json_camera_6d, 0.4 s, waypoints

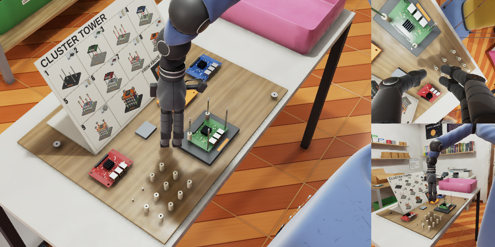R -43 26 1216, -6 77 63, 13 63 -76, 30, tips 0 -27 176, 15 26 178, -15 25 178. Camera 1088, 0 -62 -78
{"arm": {"position": [-0.043, 0.026, 1.216], "rotation": [0.990, -0.033, 0.139, 0.128, 0.634, -0.762], "gripper": 0.030, "thumb": [0.000, -0.027, 0.176], "index": [0.015, 0.026, 0.178], "middle": [-0.015, 0.025, 0.178]}}

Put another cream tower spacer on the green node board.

{"arm": {"position": [-0.093, 0.112, 1.221], "rotation": [0.994, 0.026, 0.109, 0.066, 0.645, -0.761], "gripper": 0.029, "thumb": [0.000, -0.027, 0.176], "index": [0.015, 0.026, 0.178], "middle": [-0.015, 0.025, 0.178]}}
